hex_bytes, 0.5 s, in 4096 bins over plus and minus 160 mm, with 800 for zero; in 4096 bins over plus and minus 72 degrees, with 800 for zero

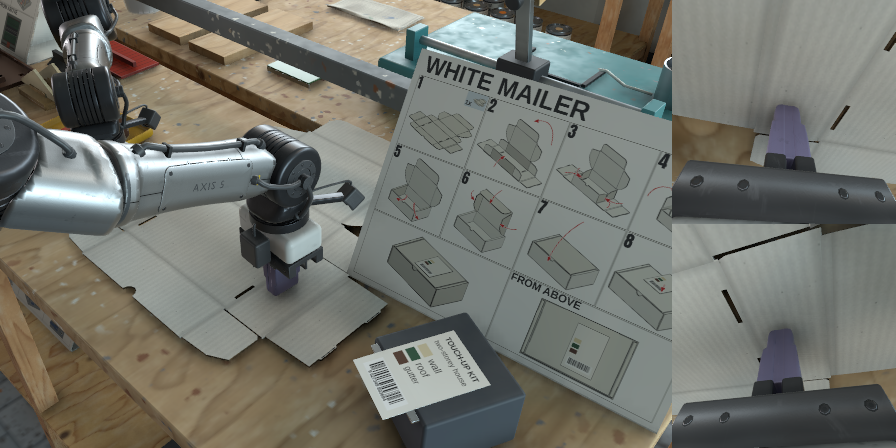R -70 578 621, -2 100 2, 68 3 -73, 0. L -324 589 795, 4 100 -3, 78 -5 -63, 0. Base. Camera 604, 0 62 79, 100 0 0

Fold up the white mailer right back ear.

9A17FF7DD7868667D1FFF994A076E28177FF82D9307FD8037FF
